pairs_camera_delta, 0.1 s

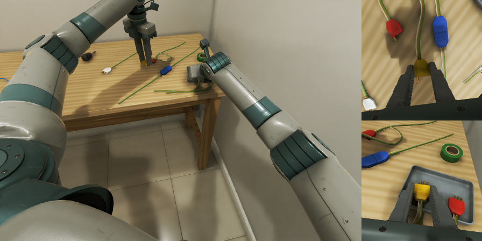R 70 -207 835, -16 -16 97, 98 -16 14, 31. L -153 -261 828, 3 63 78, 81 45 -39, 31. Camera 523, 0 -65 -76

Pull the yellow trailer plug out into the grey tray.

R: position x=+0 y=+3 z=+3 grip=-31 | L: position x=-59 y=+5 z=+6 rotation rx=-0.1 ry=+5.9 rz=+7.5 grip=-31
